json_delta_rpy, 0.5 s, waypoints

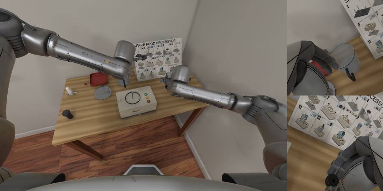R 634 -160 144, 2 0 -100, 100 0 2, 19, tips 15 31 134, 25 65 135, 7 66 135, -12 47 60. L 639 102 243, 0 0 -100, -92 -39 0, 71, tips 11 -7 134, 26 -94 136, 7 -95 135, -11 -43 71. Base. Head 0 52. Camera 132 -1 686, 62 0 -79, 0 -100 0

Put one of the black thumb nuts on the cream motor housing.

{"right": {"position": {"x": -27.6, "y": 105.4, "z": 13.1}, "rotation": {"roll": -0.1, "pitch": 0.2, "yaw": 6.2}, "grip": 0.04, "thumb": {"thumb_x": 0.5, "thumb_y": 10.5, "thumb_z": -2.7}, "index": {"index_x": -0.7, "index_y": -3.8, "index_z": -1.4}, "middle": {"middle_x": -0.3, "middle_y": -6.7, "middle_z": -2.6}, "ring": {"ring_x": 0.5, "ring_y": -0.7, "ring_z": 0.3}}, "left": {"position": {"x": 0.1, "y": 0.8, "z": -0.3}, "thumb": {"thumb_x": -0.2, "thumb_y": -0.1, "thumb_z": 0.0}, "index": {"index_x": 0.0, "index_y": 0.7, "index_z": 0.0}, "middle": {"middle_x": 0.0, "middle_y": 0.4, "middle_z": 0.1}, "ring": {"ring_x": 0.0, "ring_y": -0.5, "ring_z": 0.0}}}
